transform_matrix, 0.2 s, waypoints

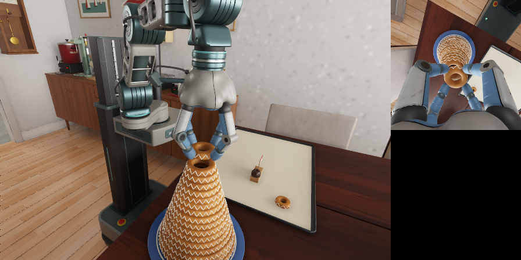R 513 -334 275, 0 0 -100, 28 96 0, 49, tips 0 -34 157, 34 0 157, 0 34 157, -34 0 157. Base. Camera 684 -660 478, -46 78 -41, 85 52 4
matrix: -0.959 0.284 -0.004 0.513 0.284 0.959 0.005 -0.334 0.005 0.003 -1.000 0.275; gripper: 0.049; thumb: 0.000 -0.034 0.157; index: 0.034 0.000 0.157; middle: 0.000 0.034 0.157; ring: -0.034 0.000 0.157
base: 0.000 0.000 0.000

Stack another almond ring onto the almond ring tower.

matrix: -0.959 0.284 0.001 0.514 0.284 0.959 -0.001 -0.342 -0.001 -0.001 -1.000 0.253; gripper: 0.034; thumb: 0.000 -0.032 0.156; index: 0.030 -0.001 0.156; middle: 0.001 0.030 0.156; ring: -0.030 -0.001 0.155
